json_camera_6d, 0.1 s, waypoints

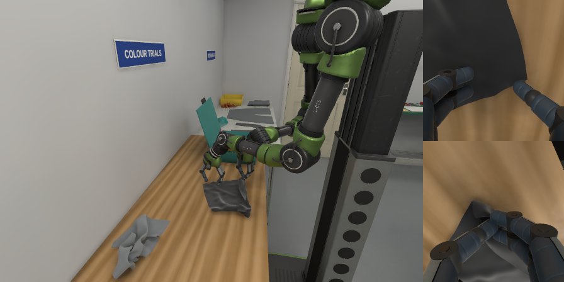R 165 174 1108, 1 92 38, 74 25 -62, 0, tips 0 -4 146, 12 5 146, -12 5 147. L 4 195 1094, 0 92 39, -95 -12 29, 45, tips 0 32 145, 12 -31 147, -12 -31 147. Base. Camera 1494, 0 -92 -38
{"right": {"position": [0.165, 0.174, 1.108], "rotation": [0.669, -0.289, 0.684, 0.743, 0.254, -0.619], "gripper": 0.000, "thumb": [0.000, -0.004, 0.146], "index": [0.012, 0.005, 0.146], "middle": [-0.012, 0.005, 0.147]}, "left": {"position": [0.004, 0.195, 1.094], "rotation": [-0.313, 0.370, -0.874, -0.950, -0.121, 0.289], "gripper": 0.045, "thumb": [0.000, 0.032, 0.145], "index": [0.012, -0.031, 0.147], "middle": [-0.012, -0.031, 0.147]}, "base": [0.000, 0.000, 0.000]}

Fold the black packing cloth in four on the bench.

{"right": {"position": [0.164, 0.173, 1.107], "rotation": [0.664, -0.290, 0.689, 0.748, 0.252, -0.614], "gripper": 0.000, "thumb": [0.000, 0.019, 0.132], "index": [0.012, -0.012, 0.138], "middle": [-0.012, -0.013, 0.138]}, "left": {"position": [0.002, 0.202, 1.099], "rotation": [-0.313, 0.370, -0.875, -0.950, -0.121, 0.289], "gripper": 0.045, "thumb": [0.000, 0.032, 0.145], "index": [0.012, -0.031, 0.147], "middle": [-0.012, -0.031, 0.147]}, "base": [0.000, 0.001, 0.000]}
